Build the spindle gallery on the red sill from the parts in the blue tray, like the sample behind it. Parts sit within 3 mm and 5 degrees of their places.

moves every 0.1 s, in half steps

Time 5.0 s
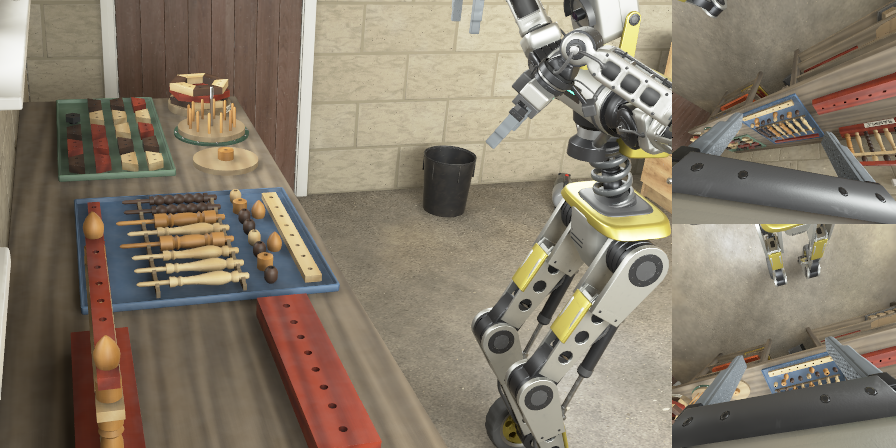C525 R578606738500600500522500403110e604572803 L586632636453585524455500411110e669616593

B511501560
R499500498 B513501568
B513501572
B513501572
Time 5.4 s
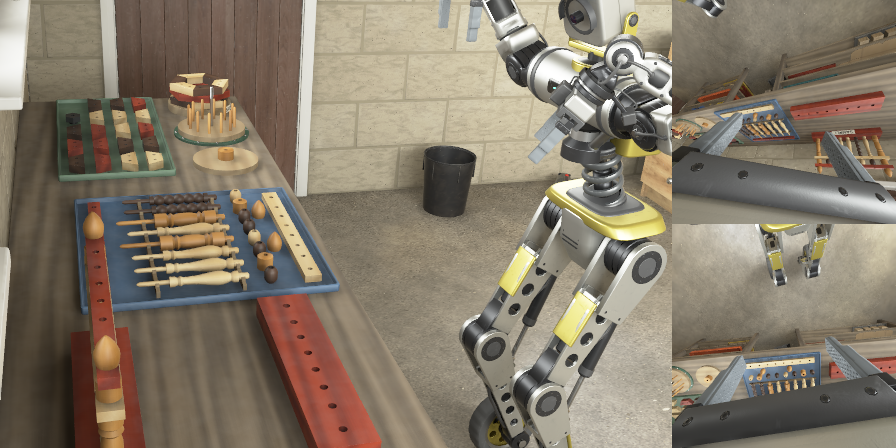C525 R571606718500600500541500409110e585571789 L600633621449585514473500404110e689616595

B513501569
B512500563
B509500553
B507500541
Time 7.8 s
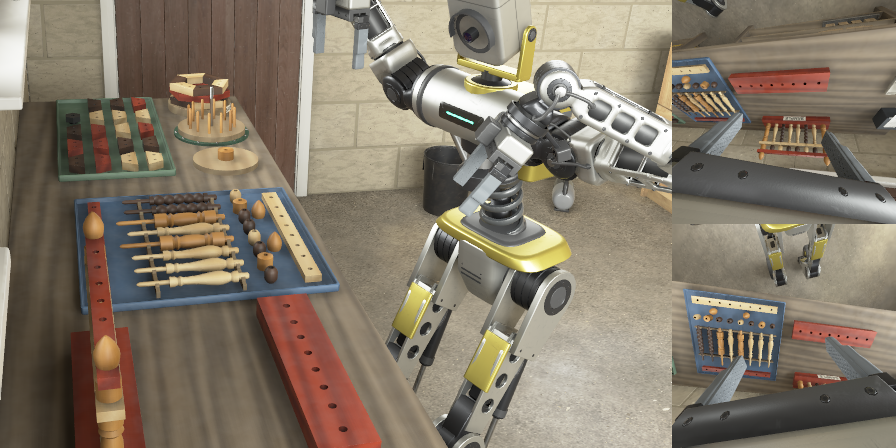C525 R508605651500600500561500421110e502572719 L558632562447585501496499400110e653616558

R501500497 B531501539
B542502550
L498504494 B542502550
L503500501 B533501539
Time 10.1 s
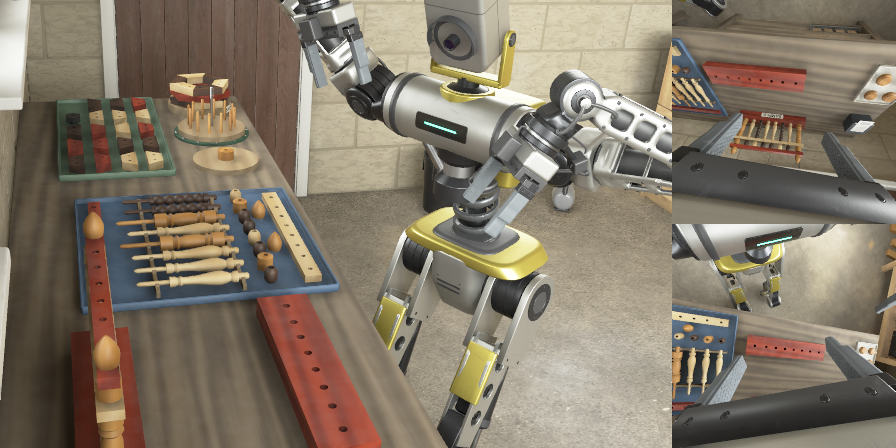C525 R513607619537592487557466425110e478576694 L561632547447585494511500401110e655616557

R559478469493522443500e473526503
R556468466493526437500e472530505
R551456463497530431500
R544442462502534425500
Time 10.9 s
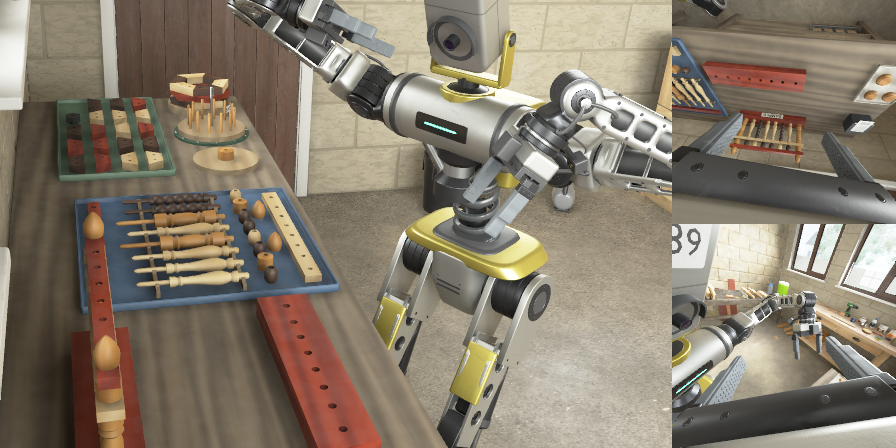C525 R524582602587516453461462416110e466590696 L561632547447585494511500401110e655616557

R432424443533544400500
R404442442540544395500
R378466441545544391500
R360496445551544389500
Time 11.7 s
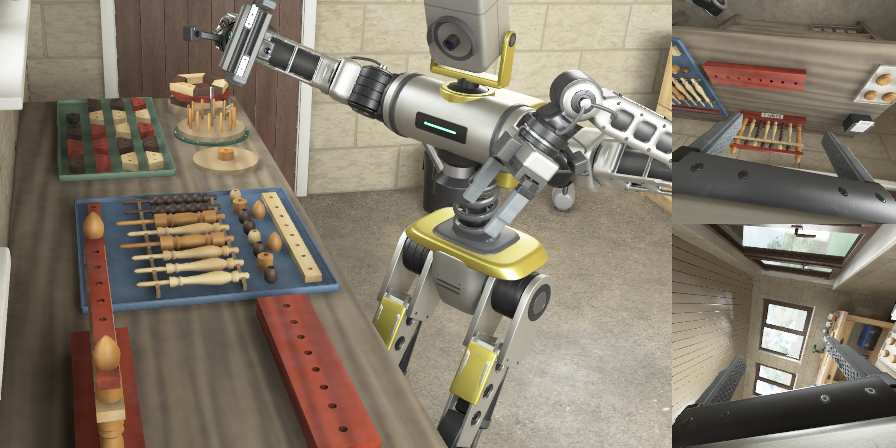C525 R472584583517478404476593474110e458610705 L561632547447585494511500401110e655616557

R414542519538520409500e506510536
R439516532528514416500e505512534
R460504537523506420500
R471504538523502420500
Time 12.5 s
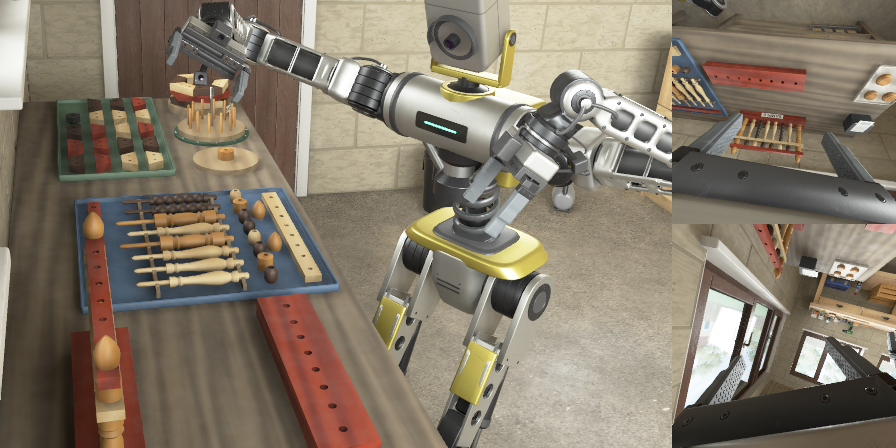C525 R454605597504526404590540515110e460615717 L561632547447585494511500401110e655616557

R480642551563516396500e496534508
R480646566567520405500e499532511
R477648582566524416500e501536515
R471658599570532427500e506536523
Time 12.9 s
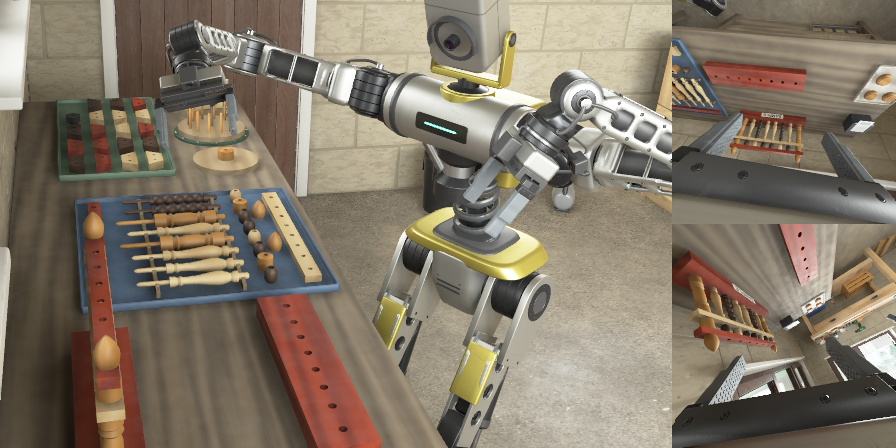C525 R450636612520561423595469500110e460623720 L561632547447585494511500401110e655616557

R466660615571536442500e510532528
R465654626571538454500e513528531
R470640633570538463500e512524530
R479622634567536468500e512520528
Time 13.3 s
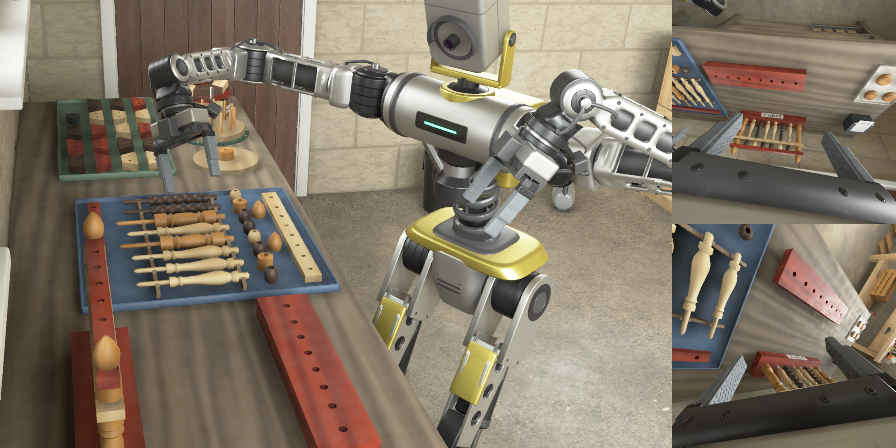C525 R443668640528585454574451454110e463629726 L561632547447585494511500401110e655616557

R488604635562534472500e515516526
R497586632559532475500e515512526
R503570626556530479500e514508523
R508554616553528482500e513504519
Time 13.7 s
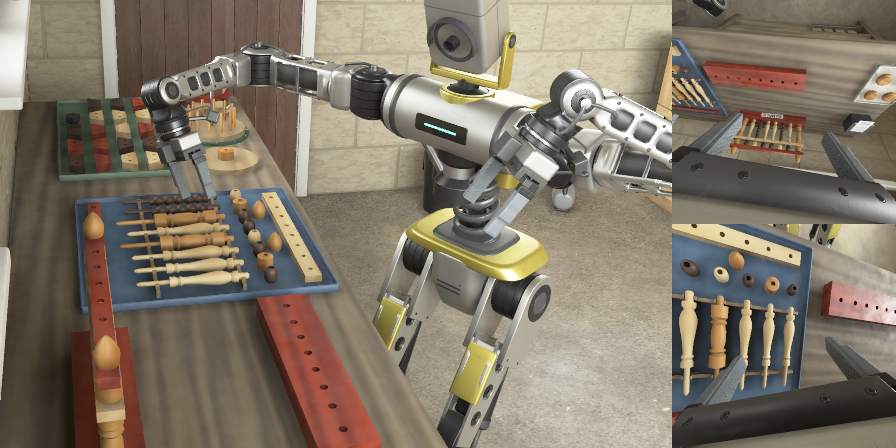C525 R443685667537592485551466421110e466632732 L561632547447585494511500401110e655616557

R509540607550526485500e512502517
R511530593544522487500
R511522581537518489500
R511514568531514491500
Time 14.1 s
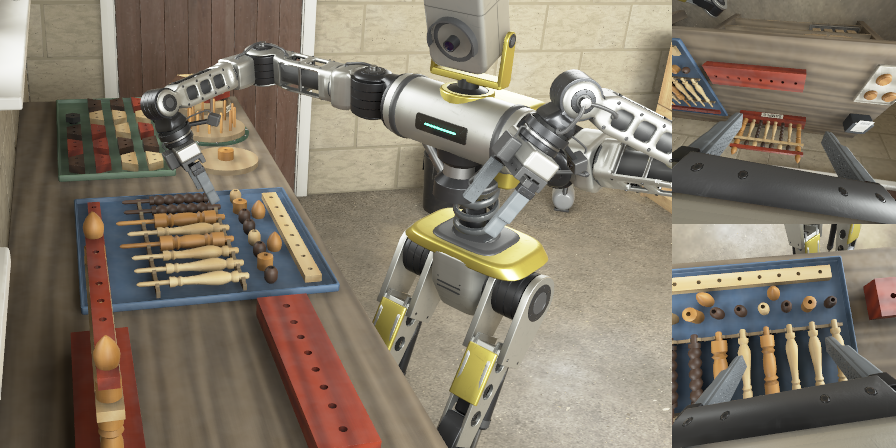C525 R445691686544589506535489407110e469632735 L561632547447585494511500401110e655616557

R511508556525512493500
R507506540520510495500
R504504524512506498500
R502502512506502498500
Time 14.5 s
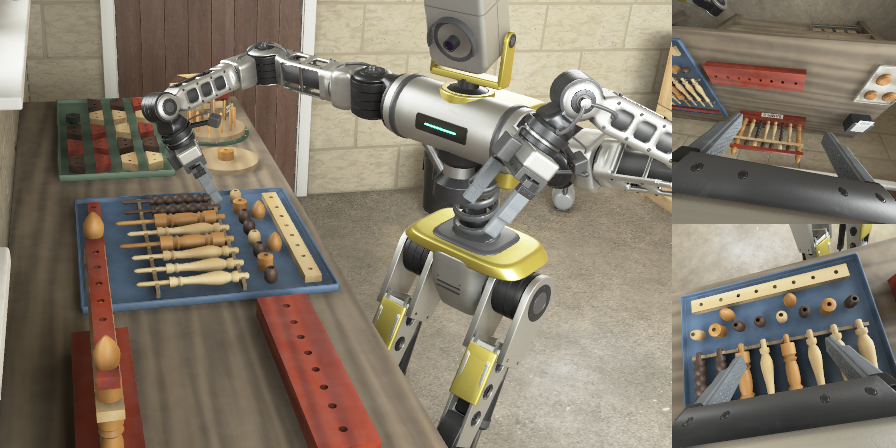C525 R447692694548587514529500404110e470632737 L561632547447585494511500401110e655616557

hold
hold
hold
R500520500
R500542500500500500460
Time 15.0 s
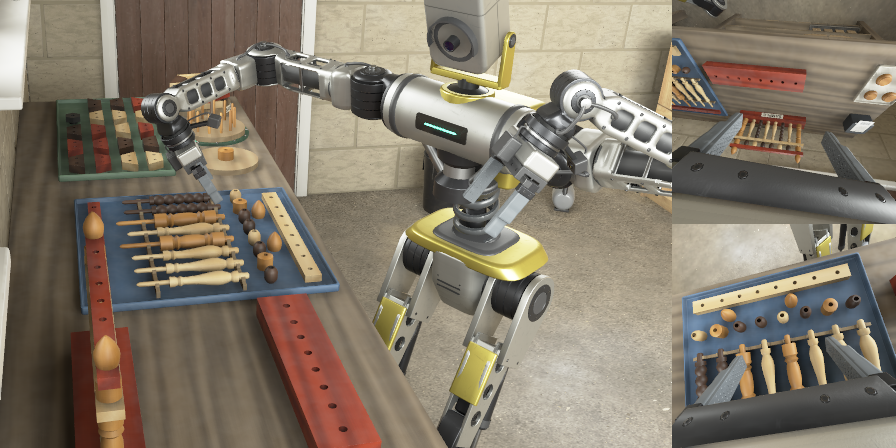C525 R447694694548586514529500404110e470633737 L561632547447585494511500401110e655616557

R499566498500500500460
R497578497501500502460
R497572499501500502476
R498554501
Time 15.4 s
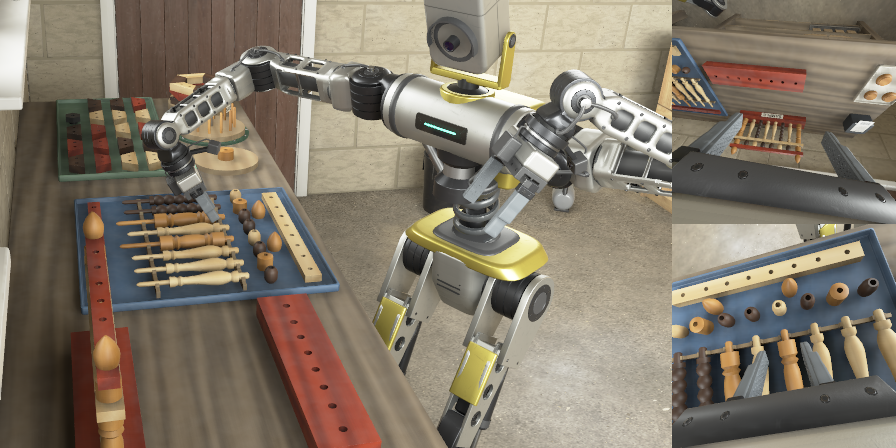C525 R446708694548586515529501404046e468635733 L561632547447585494511500401110e655616557

R500528500
hold
R500500500
hold
hold
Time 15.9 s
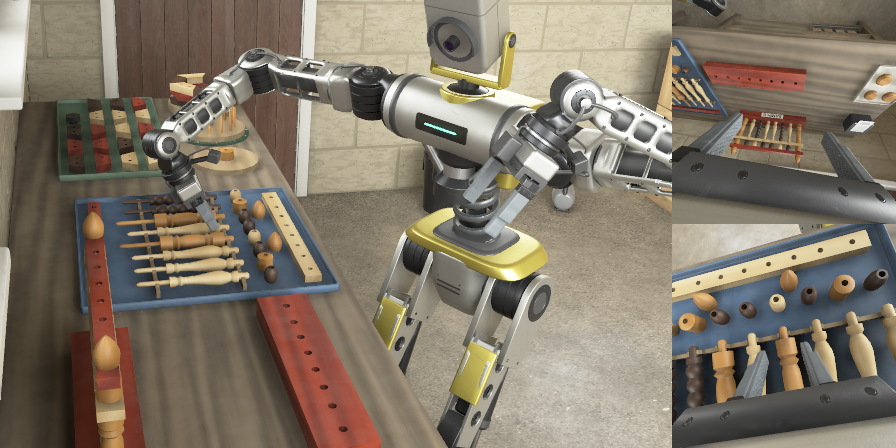C525 R446712694548587515529500404046e467636732 L561632547447585494511500401110e655616557

R499520498498502501500
R501542497
R502554499
R500550500500502500500
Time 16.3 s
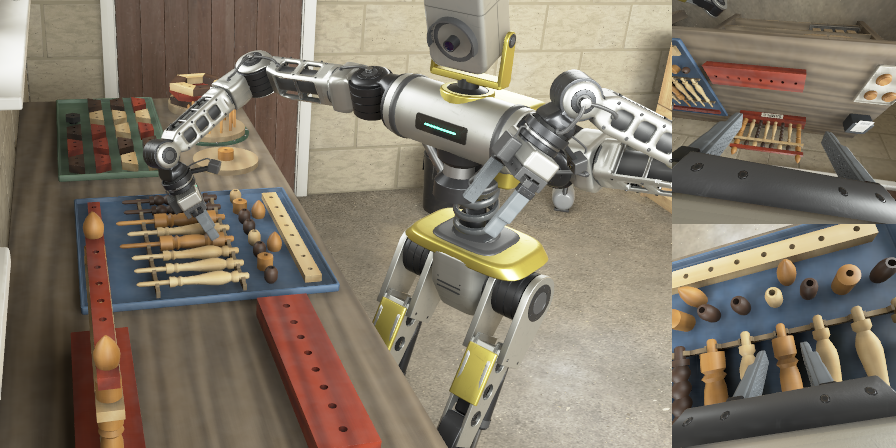C525 R446719694548587514528500404046e466637730 L561632547447585494511500401110e655616557

R499538498
R499522498
R500510500
hold
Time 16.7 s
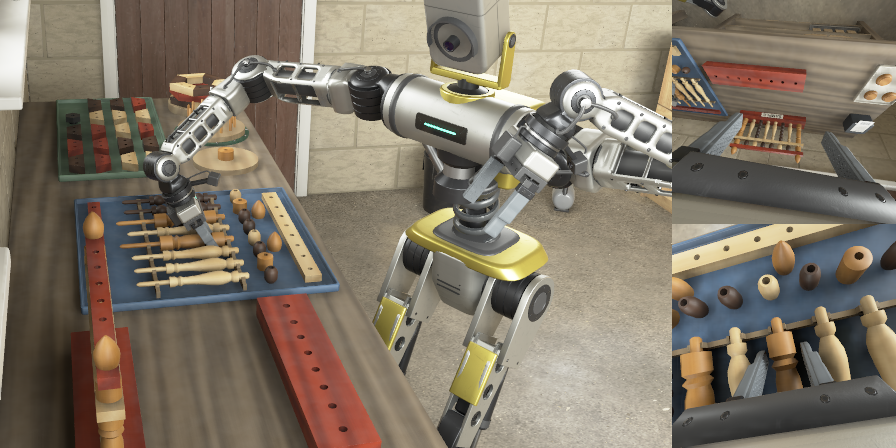C525 R446725694548587513527500404046e465639728 L561632547447585494511500401110e655616557

hold
hold
R500498500500500500460
R500500500500500500460
R500500500500500500460
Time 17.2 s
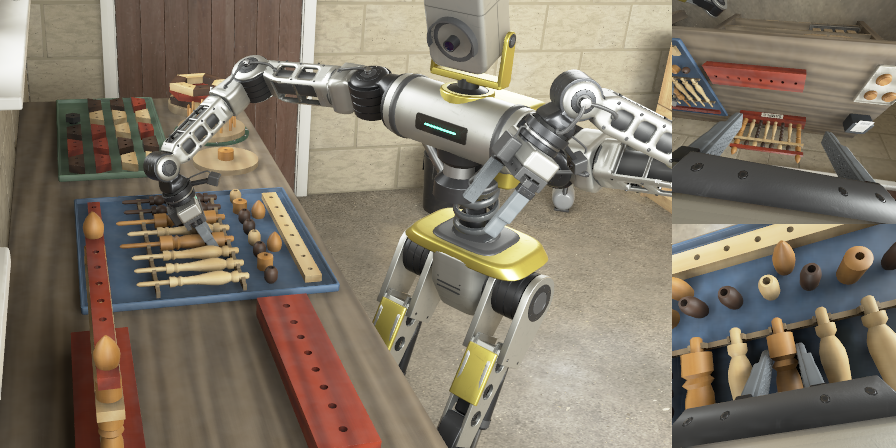C525 R446725694548587513527500404033e465639728 L561632547447585494511500401110e655616557

R500500500500500500490
R500500500500500500490
R500500500500500500490
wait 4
R500480500
R501460496
R505450479497498503500
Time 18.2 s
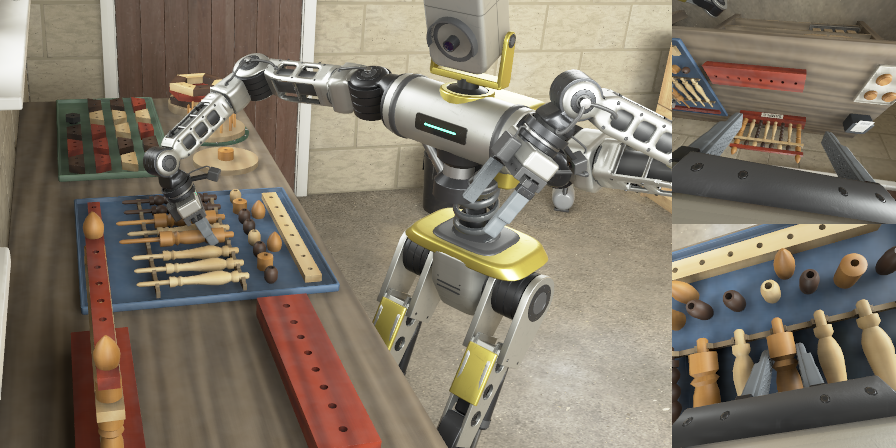C525 R446721693548587513527500404033e466638730 L561632547447585494511500401110e655616557

R513450457492494507500
R524460428486490513500
R534474402481486517500
R542484384477484520500
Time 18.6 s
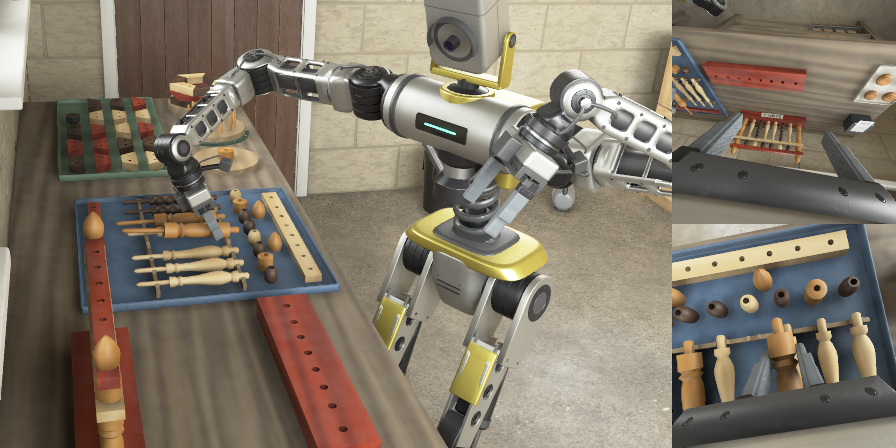C525 R451713679539592508534494406033e466636731 L561632547447585494511500401110e655616557

R545486374476484523500e482502472
R547486372474484524500e476498462
R545486374474484524500e475502452
R548488376474482524500
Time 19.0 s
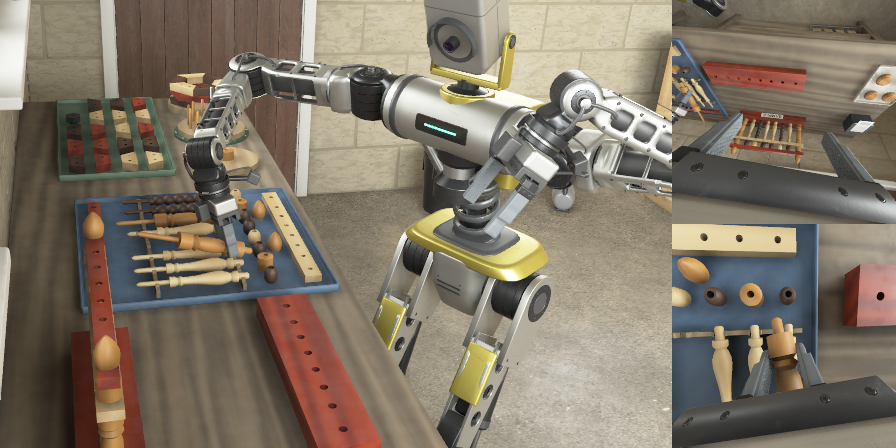C525 R461710653522597495547485413033e462636723 L561632547447585494511500401110e655616557

R550488375474482524500
R549488373474484524500
R549486373474484524500
R552486374474482524500
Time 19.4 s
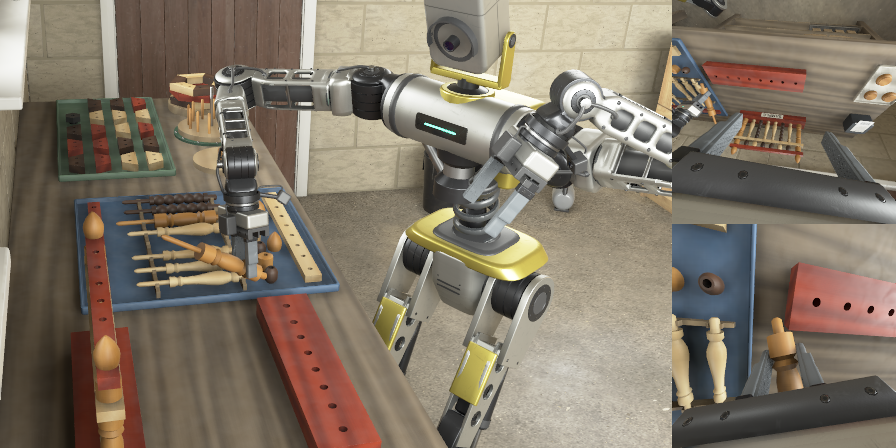C525 R471707626506598479561480423033e456640707 L561632547447585494511500401110e655616557

R552486376474482524500e486510399
R554488375474482524500
R554488375472482524500
R554490375472482524500
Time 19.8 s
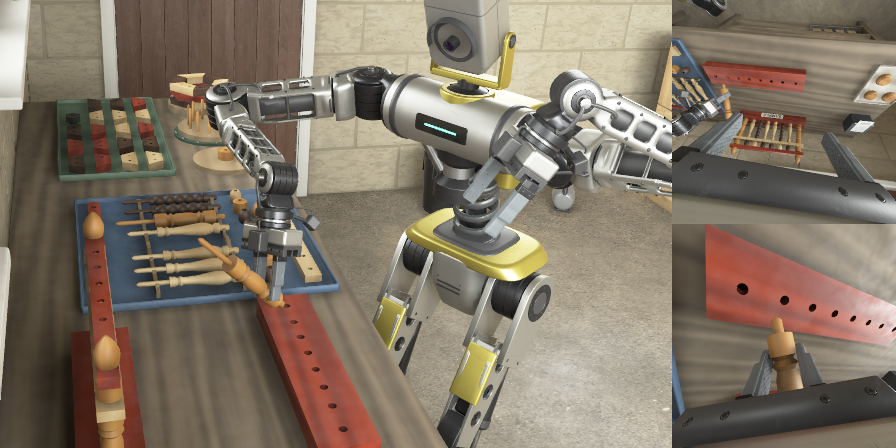C525 R483705599494592461574478437033e455643684 L561632547447585494511500401110e655616557

R554490375473482526500e522516391
R554490375473482526500
R554490375473482526500
R555492377473482526500e549522403
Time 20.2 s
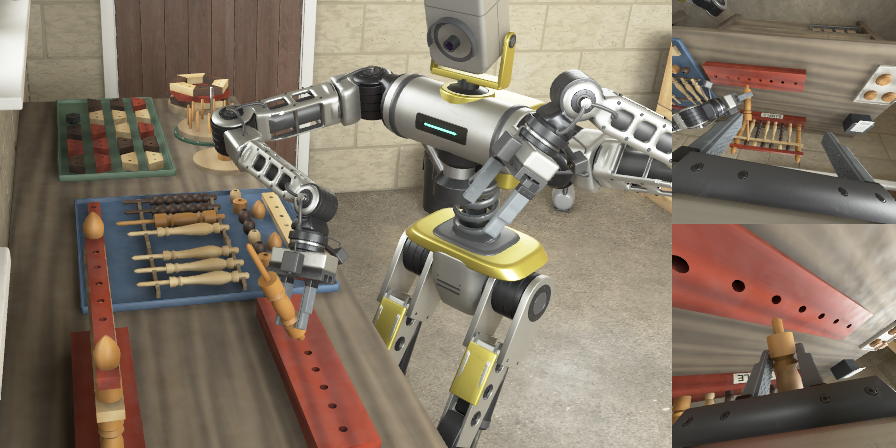C525 R495702572484580443586482451033e461647661 L561632547447585494511500401110e655616557

R555492377473482526500e557518406
R557494377473482526500e563518413
R555496377473482526500e571520418
R556498379473482526500e578520425
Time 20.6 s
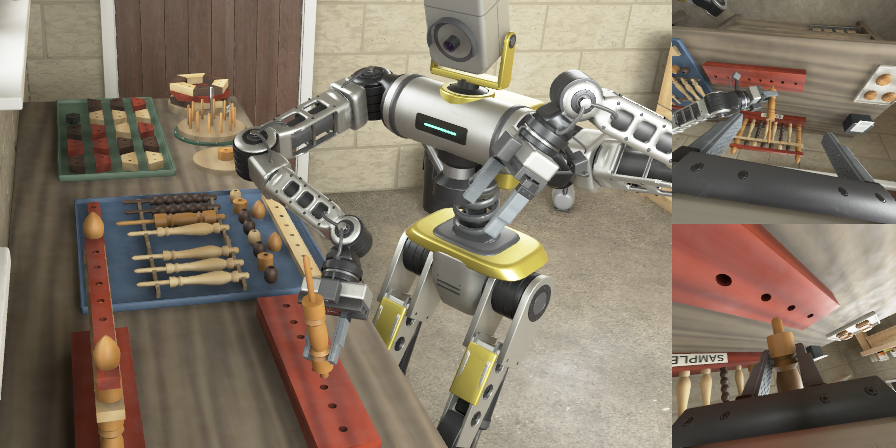C525 R508701546480564426594491466033e475651642 L561632547447585494511500401110e655616557

R552504387475484526500e582524436
R535518418481488519500e567526456
R517530456489492510500
R502526482
